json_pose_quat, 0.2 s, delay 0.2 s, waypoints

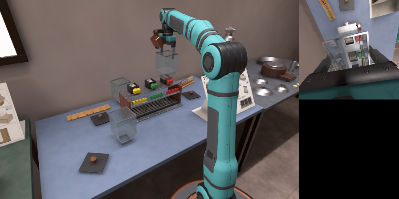R 643 -348 351, 0 0 -100, -97 25 0, 104. Base. Camera -47 526 668, 60 -62 -50, -72 -69 -1
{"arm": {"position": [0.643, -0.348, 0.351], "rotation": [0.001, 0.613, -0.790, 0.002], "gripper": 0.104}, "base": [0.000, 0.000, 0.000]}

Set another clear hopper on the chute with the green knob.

{"arm": {"position": [0.643, -0.348, 0.352], "rotation": [0.000, 0.613, -0.790, -0.003], "gripper": 0.110}}
